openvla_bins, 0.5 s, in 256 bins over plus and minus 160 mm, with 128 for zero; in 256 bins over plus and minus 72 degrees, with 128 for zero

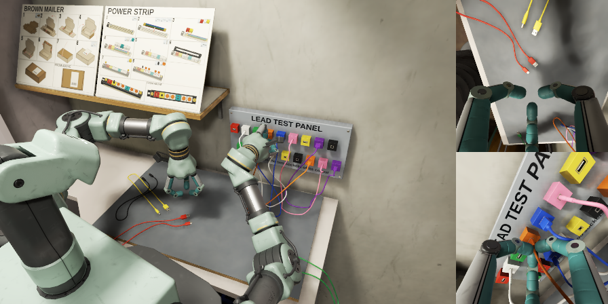R 128 -48 1040, 42 -34 84, -2 92 39, 4, tips 0 -6 130, 10 8 134, -8 7 134. L -133 131 993, 6 82 56, -6 -56 83, 23, tips 0 19 133, 17 -9 133, -17 -10 133. Base. Camera 799, -6 -83 -56

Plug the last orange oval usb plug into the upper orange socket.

124 134 125 128 128 128 0 128 114 138 144 137 144 112 137 144 128 128 129 128 128 128 41 128 128 128 128 128 128 128 128 128 129 128 128
